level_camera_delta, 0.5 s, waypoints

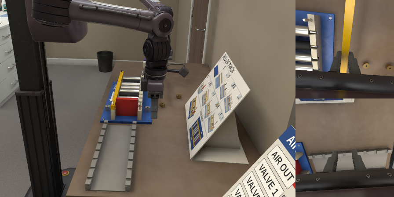R 33 429 833, 0 100 0, -1 0 -100, 33. L 76 481 1372, 0 100 1, 100 0 0, 15. Base. Camera 573, 1 42 91, 100 -3 0

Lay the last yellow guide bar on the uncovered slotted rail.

R500500500 L429483397500501500485 B500500500
